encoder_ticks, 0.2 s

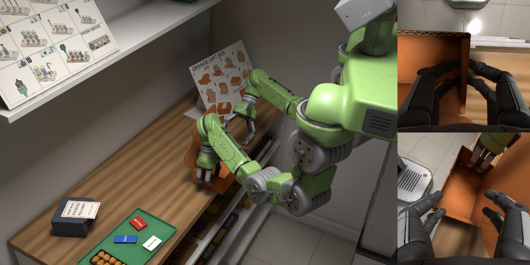R joints 26 -17 86 27 98 -141 12, 480 -215 987, 5 69 -72, 88 31 36, 73, tips 19 -44 147, 18 45 147, -18 44 147, -18 -44 147. L joints -28 6 42 58 49 -133 -13, 497 -27 901, 0 0 -100, 1 100 0, 3, tips 18 11 142, 18 -9 141, -18 -9 141, -18 10 143. Torso joints 773. Base. Camera -57 1054 1961, 40 -72 -57, -88 -48 0
2346,1859,3028,2354,3161,438,2182,73,19,-44,147,18,45,147,-18,44,147,-18,-44,147,1727,2115,2527,2705,2610,531,1903,3,18,11,142,18,-9,141,-18,-9,141,-18,10,143,773,0,0,2048

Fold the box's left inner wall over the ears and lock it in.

2390,1856,3017,2284,3260,473,2217,73,19,-44,147,18,45,147,-18,44,147,-18,-44,147,1726,2115,2526,2705,2609,531,1903,0,18,-5,133,18,11,130,-18,12,130,-18,-18,124,773,0,0,2048
